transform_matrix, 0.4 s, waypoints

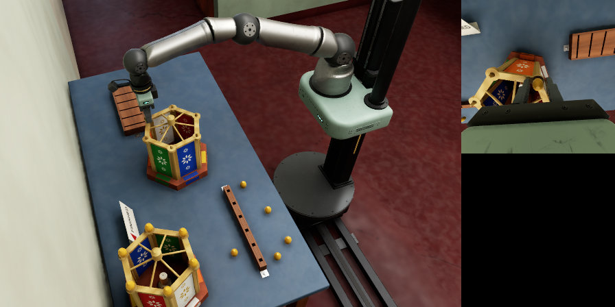R 753 -19 212, 0 0 -100, -3 -100 0, 34. Camera 852 1023 1202, -23 -60 -76, -93 36 0
matrix: 0.999 -0.034 0.001 0.753 -0.034 -0.999 -0.004 -0.019 0.001 0.004 -1.000 0.212; gripper: 0.034

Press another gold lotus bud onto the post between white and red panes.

matrix: 0.999 -0.033 -0.001 0.753 -0.033 -0.999 0.005 -0.019 -0.001 -0.005 -1.000 0.227
